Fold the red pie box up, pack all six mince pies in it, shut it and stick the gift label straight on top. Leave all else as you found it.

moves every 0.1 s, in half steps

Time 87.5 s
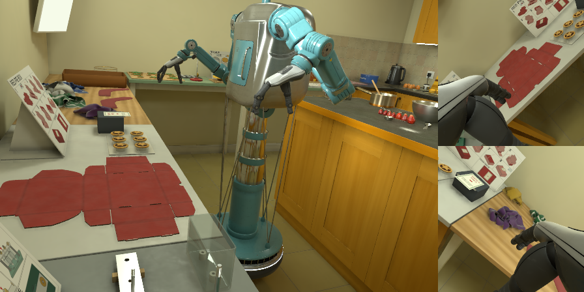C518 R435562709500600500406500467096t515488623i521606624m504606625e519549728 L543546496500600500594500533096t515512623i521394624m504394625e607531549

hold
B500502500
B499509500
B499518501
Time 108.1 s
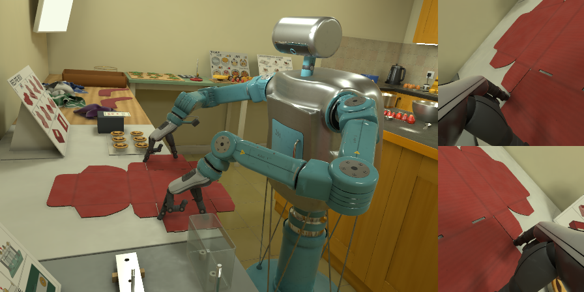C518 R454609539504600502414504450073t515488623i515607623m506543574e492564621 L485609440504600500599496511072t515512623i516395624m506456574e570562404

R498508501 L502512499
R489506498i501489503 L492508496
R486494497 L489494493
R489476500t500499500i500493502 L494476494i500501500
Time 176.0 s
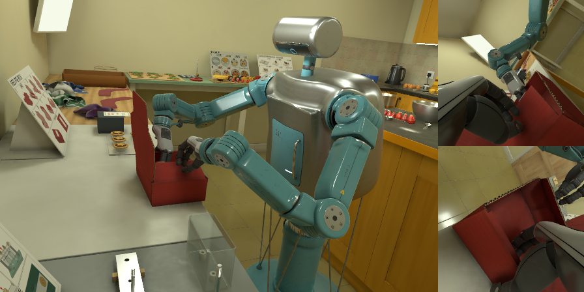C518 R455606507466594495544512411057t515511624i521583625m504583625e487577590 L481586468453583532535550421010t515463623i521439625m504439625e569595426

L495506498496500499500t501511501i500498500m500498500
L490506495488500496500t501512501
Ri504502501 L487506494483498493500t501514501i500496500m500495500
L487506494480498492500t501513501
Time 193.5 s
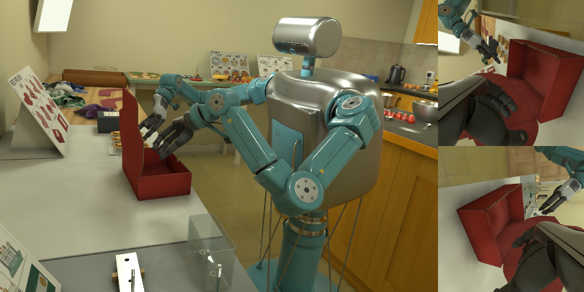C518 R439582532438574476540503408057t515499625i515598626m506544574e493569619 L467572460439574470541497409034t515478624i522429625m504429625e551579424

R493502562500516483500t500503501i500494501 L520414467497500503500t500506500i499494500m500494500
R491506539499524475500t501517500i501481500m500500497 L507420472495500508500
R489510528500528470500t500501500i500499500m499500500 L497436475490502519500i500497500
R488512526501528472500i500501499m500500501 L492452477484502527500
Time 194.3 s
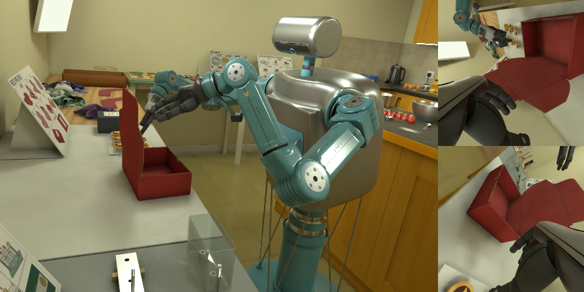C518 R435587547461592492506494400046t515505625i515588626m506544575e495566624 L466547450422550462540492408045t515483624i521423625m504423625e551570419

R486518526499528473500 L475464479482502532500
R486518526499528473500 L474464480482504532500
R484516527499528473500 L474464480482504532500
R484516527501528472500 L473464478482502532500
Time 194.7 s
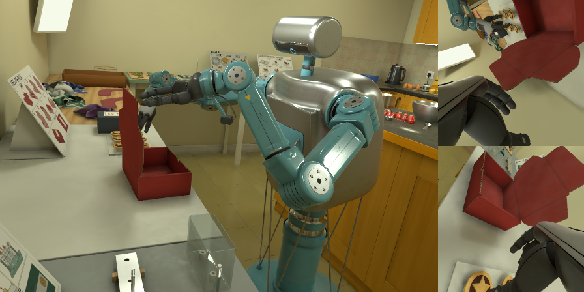C518 R433591554482598498482495402046t515505625i515588625m506544575e494566623 L459537445412522459540489409045t515483624i521423625m504423625e553571418

R486518526501528472500 L473464478481502530500
R487516524499526475500 L475466479483502530500
R491510516498516484500 L484478486490502519500
R496504506500506494500
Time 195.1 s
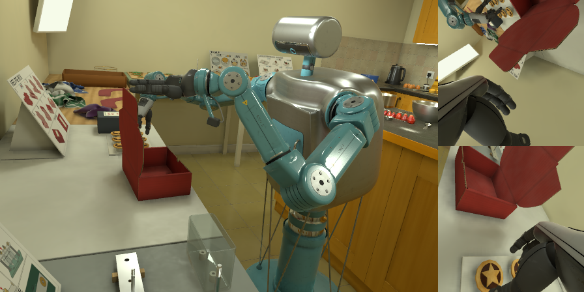C518 R431594559499600500465499406046t515505625i515588625m506544575e493565622 L454529441409500459541486410045t515483624i521423625m504423625e554571417

hold
hold
hold
R501528502
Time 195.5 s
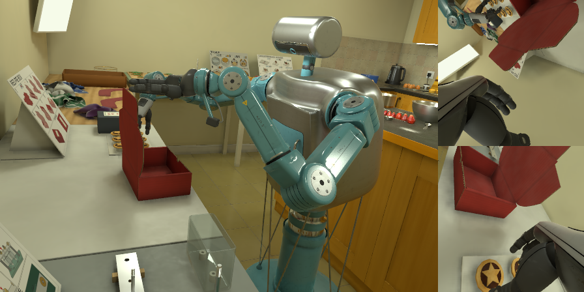C518 R431595559500600500464500407046t515505625i515588625m506544575e493565622 L454529441409500459541486410045t515483624i521423625m504423625e554571417

R501554502e509514507
R501558502
R499544503
R500524500
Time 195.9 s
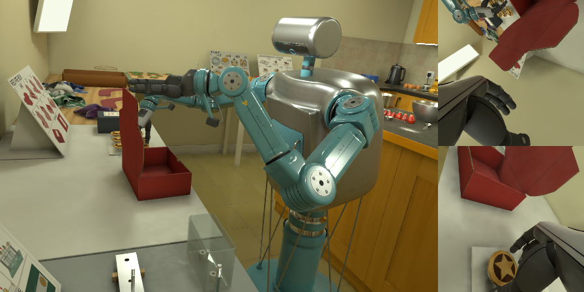C518 R431605559500600500464500407046t515505625i515588625m506544575e494568623 L454529441409500459541486410045t515483624i521423625m504423625e554572417

R500508500
hold
Rt500502500i500498500
Rt500507500i500492500
Rt500511500i500489500 L500500500498500501500
Rt500510500i500489500
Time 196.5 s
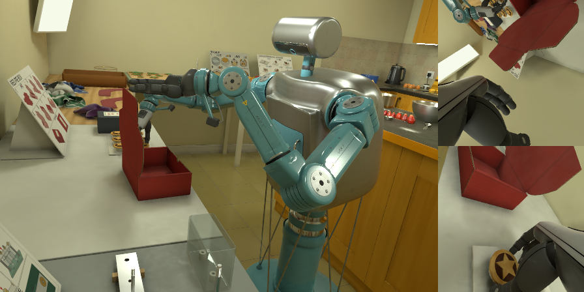C518 R431606559500600500464500407037t515510625i515581626m506544575e494569622 L454529441409500459541486410045t515483624i521423625m504423625e554572417

Rt500510500i500488500
Rt500499500i500498500
Rt500502499i501496499m500500498
Rt500503499i501496499m500500497
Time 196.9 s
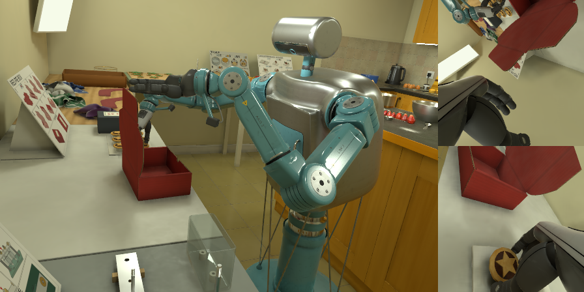C518 R431606559500600500464500407032t515513625i515576626m506544574e494569622 L454529441409500459541486410045t515483624i521423625m504423625e554572417

R499494498t501508499i501493499
R504460492m500500497
R510424480m500500497
R522420456500498500500t500507499i500493499m500500497
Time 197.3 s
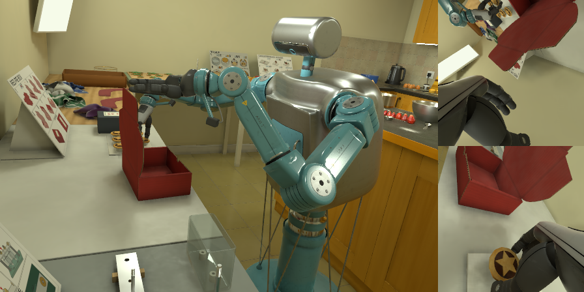C518 R432598557499600500464500407030t515515624i515575625m506544570e493566622 L454529441409500459541486410045t515483624i521423625m504423625e554572417

R534438430500496500500m500500497
R540454415500494500500m500500497
R538462412
R536472406t500506500m500500497
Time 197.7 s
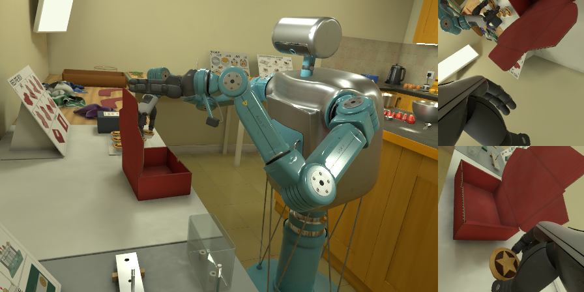C518 R439587541499600500467500406028t515516624i515574625m506544567e488565615 L454529441409500459541486410045t515483624i521423625m504423625e554572417

R532482401499498498500
R529492398t500505500i501495500m500501498
R527498399500500500500t500504500i501495500
R527500399
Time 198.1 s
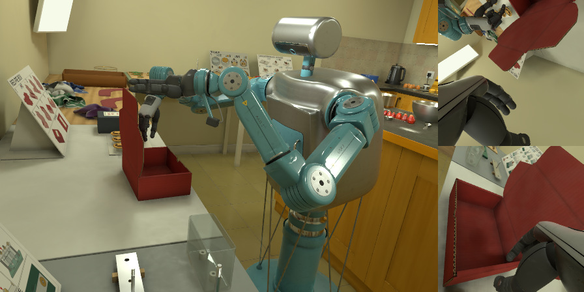C518 R445585522500600500468500405019t515522624i516567624m506544565e483565600 L454529441409500459541486410045t515483624i521423625m504423625e554572417

R521500418i499503501m500499510e487494441
R510502458t500502500i500501500m500499509
Rt499500501i499504501
hold
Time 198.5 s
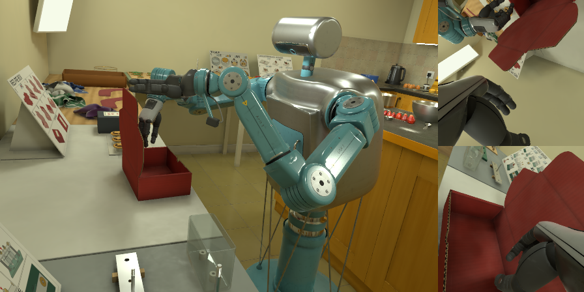C518 R449585509500600500468500405015t515525624i516567625m506543573e482564592 L454529441409500459541486410045t515483624i521423625m504423625e554572417

Rm500500502
Rm500500501
R501500521500510500500t500494500i500506500
R503500550500524500500t500489500i500512500
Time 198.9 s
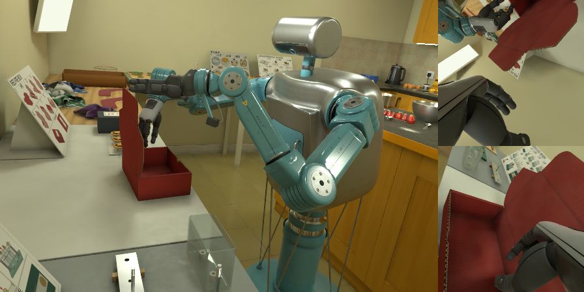C518 R449585510500600500465500406018t515524625i515570626m506543574e482565594 L454529441409500459541486410045t515483624i521423625m504423625e554572417

R506502568500530500500t500484500i500516500
R506502570500532500500t501485500i500514500
R504502569500534500500
R504502571500534500500
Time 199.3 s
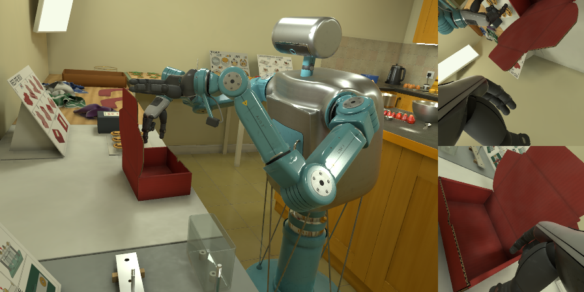C518 R450585525499600500444500417044t515507625i515587626m506543574e486566607 L454529441409499459541486410045t515483624i521423625m504423625e554572417

R507506566499532498500
R509512559501532497500
R510532545502532499500
R515552531500532500500t499500500
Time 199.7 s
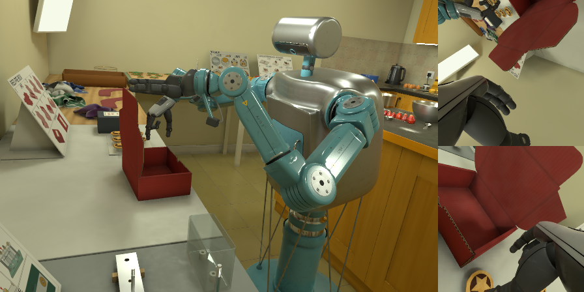C518 R451588537500600500426500433046t516505625i515588626m506543574e491567618 L454529441409499459541486410045t515483624i521423625m504423625e554572417

R514546516500522500500
R506522506500510500500
hold
hold
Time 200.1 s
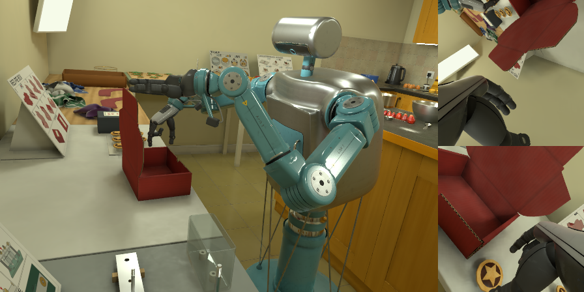C518 R453594539499600500419499441046t515505625i515588626m506543574e493570620 L454529441409500459541486410045t515483624i521423625m504423625e554572417

R500532500
R500562500
R500564500
R500546500
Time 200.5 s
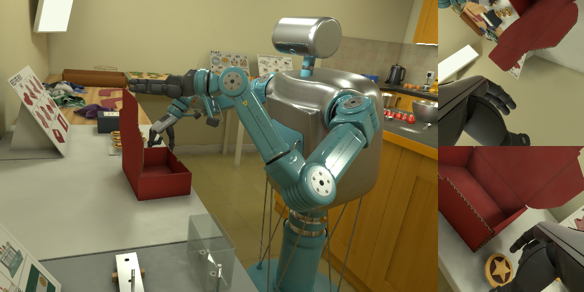C518 R453604539500600500419500441046t515505625i515588626m506543574e496573621 L454529441409500459541486410045t515483624i521423625m504423625e554572417

R500526500500500500500
hold
hold
Ri500499500
Rt500506500i500493500
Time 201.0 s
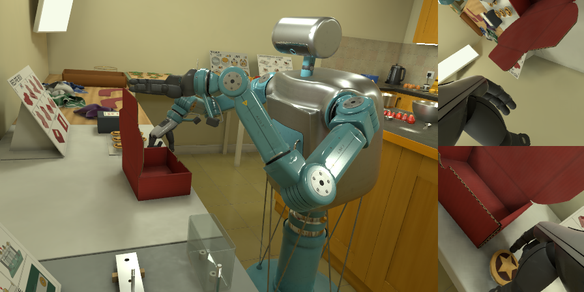C518 R453607539500600500419500441046t515505625i515588626m506543574e497575621 L454529441409499459541486410045t515483624i521423625m504423625e554572417

Rt500510500i500489500
Ri500489500
Rt500509500i500489500
Rt500498500i500499500
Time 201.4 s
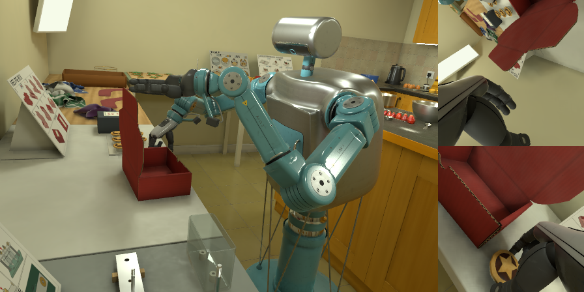C518 R453607539500600500419500441034t515512625i515579626m506543574e497575621 L454529441409500459541486410045t515483624i521423625m504423625e554572417

Rt501503499i501496499m500500499
Rt501504499i501495499m500500497
R500492500t501508499i501493499
R499456498i500493499m500500497
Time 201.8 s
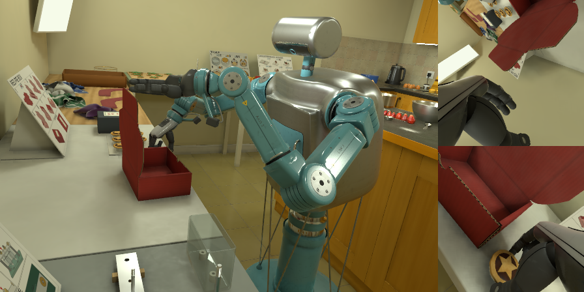C518 R453606539500600500419500441033t516512624i516577625m506543572e497574621 L454529441409500459541486410045t515483624i521423625m504423625e554572417

R497416499500498500500m500500497e476464492
R492396496500488500500t500507499m500500497
R490402495500480500500t500507500m500500497
R492438496500484500500
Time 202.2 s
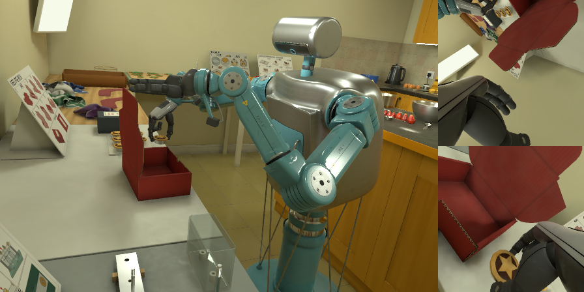C518 R452588539500600500424500435032t516513624i515576625m506543568e491566619 L454529441409499459541486410045t515483624i521423625m504423625e554572417

Rm500500497
hold
hold
R502500459500490500500m500501498
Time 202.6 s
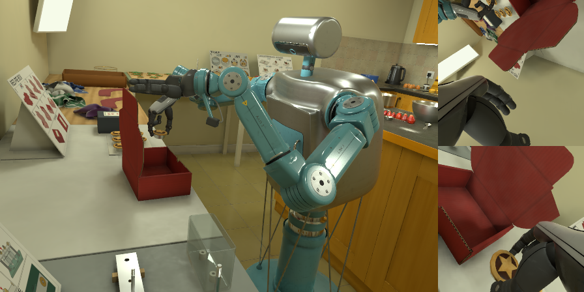C518 R451585539500600500426500433031t516514625i515576625m506543566e491565618 L454529441409500459541486410045t515483624i521423625m504423625e554572417

R506500417500480500500
R509500397502476499500
R509498397500476500500t499507499i501493499
R510496399498476501500
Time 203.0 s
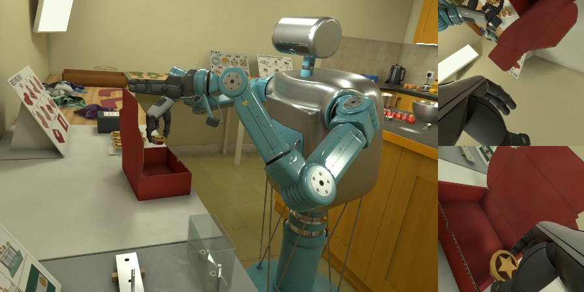C518 R453585519500600501438501422031t515514625i515575625m506544564e484567602 L454529441409500459541486410045t515483624i521423625m504423625e554572417

R510498399498476501500
R510500399500474500500
R510500399500474500500
R510498399498476501500
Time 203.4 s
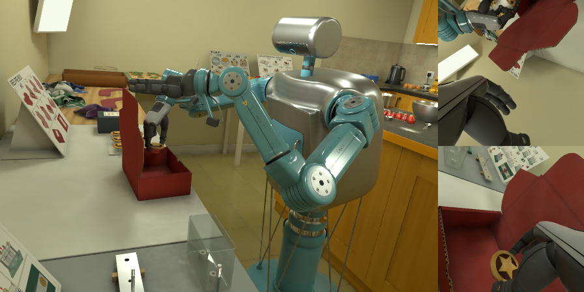C518 R455584500501600501451501413030t514515624i515575625m506544564e482565583 L454529441409500459541486410045t515483624i521423625m504423625e554572417

R509502401499476503500
R505526413499480503500
R500552430498486501500
R495574457498492501500
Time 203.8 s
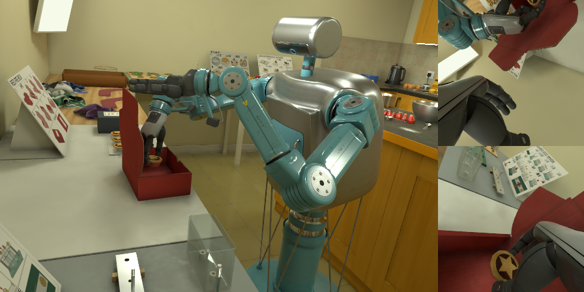C518 R457590479500600501467501406029t514515624i516574625m506545564e483565567 L454529441409500459541486410045t515483624i521423625m504423625e554572417

R492582479e512528491
R495576493t501506500i500494500
R497558499
R499534503
